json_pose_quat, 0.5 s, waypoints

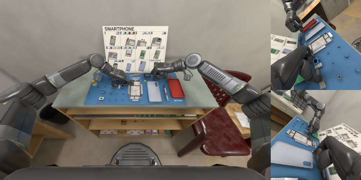R 505 -119 66, 9 33 -94, 24 91 34, 0, tips 21 45 80, 17 48 125, 6 44 75, -10 40 66, -23 39 60. L 489 91 15, 0 -2 -100, -7 100 -2, 31, tips 16 -15 107, 16 -79 108, 6 -44 74, -10 -40 65, -22 -39 59. Base. Head 0 50. Camera 90 -1 495, 61 0 -79, 0 -100 0
{"right": {"position": [0.505, -0.119, 0.066], "rotation": [0.023, 0.127, 0.977, 0.171], "gripper": 0.000, "thumb": [0.021, 0.045, 0.080], "index": [0.017, 0.048, 0.125], "middle": [0.006, 0.044, 0.075], "ring": [-0.010, 0.040, 0.066], "little": [-0.023, 0.039, 0.060]}, "left": {"position": [0.489, 0.091, 0.015], "rotation": [0.000, -0.037, 0.999, -0.009], "gripper": 0.031, "thumb": [0.016, -0.015, 0.107], "index": [0.016, -0.079, 0.108], "middle": [0.006, -0.044, 0.074], "ring": [-0.010, -0.040, 0.065], "little": [-0.022, -0.039, 0.059]}, "base": [0.000, 0.000, 0.000], "head": [-0.002, 0.874]}

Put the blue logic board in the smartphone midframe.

{"right": {"index": [0.018, 0.048, 0.125], "middle": [0.006, 0.043, 0.075], "little": [-0.022, 0.038, 0.060]}, "left": {"position": [0.489, 0.092, 0.023], "rotation": [0.000, -0.165, 0.986, -0.008], "index": [0.016, -0.078, 0.108], "middle": [0.006, -0.044, 0.073], "little": [-0.021, -0.039, 0.059]}, "head": [-0.004, 0.872]}
